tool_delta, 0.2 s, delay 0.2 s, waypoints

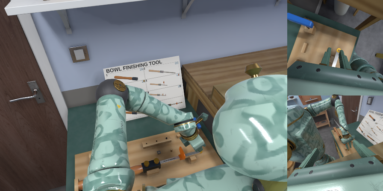R 430 395 408, -91 40 -4, -6 -4 100, 110. L 207 719 514, 40 90 16, 38 0 -93, 26. Base. Camera 1664, -2 64 77, 100 3 0

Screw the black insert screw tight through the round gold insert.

R500499499500500500500 L480459481511478467501 B500500500
